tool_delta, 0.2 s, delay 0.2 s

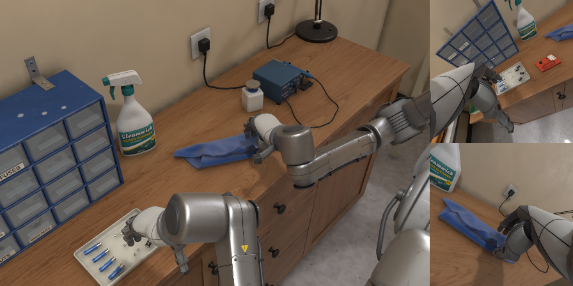R 95 834 882, -13 93 35, -32 -37 87, 42, tips 14 22 134, 25 80 135, 6 80 135, -11 80 131. L -115 742 486, 0 100 0, 79 0 -62, 104, tips 9 10 133, 25 -112 135, 6 -113 135, -11 -113 131. Base. Camera 904, -1 69 73, 100 2 0

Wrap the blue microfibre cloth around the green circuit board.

R501502425519500501499t500499500i500500500m500500500r500499501 L500500500500500500500 B500500500
